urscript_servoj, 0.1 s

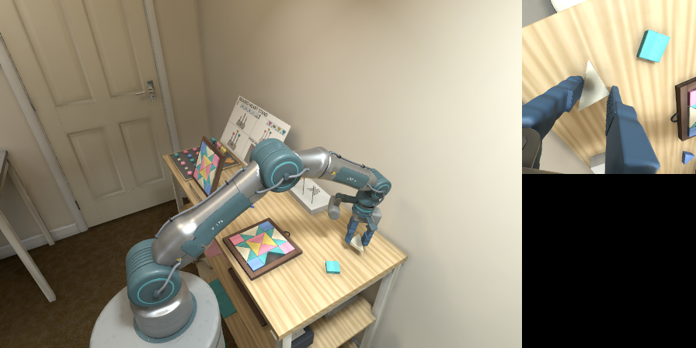R joints 32 50 70 5 67 -62, 596 -325 55, -7 13 -99, -47 87 15, 41. Torso joints 142. Base. Camera -205 -511 840, 68 49 -55, 58 -82 -1
servoj([0.5508, 0.8733, 1.2273, 0.0822, 1.1671, -1.0861])
rq_move(138)
set_torso([0.142])
set_base([0.000, 0.000, 0.0000])

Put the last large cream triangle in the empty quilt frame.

servoj([0.5293, 0.7145, 1.5236, 0.1264, 1.0208, -0.8993])
rq_move(155)
set_base([0.000, 0.000, -0.0001])
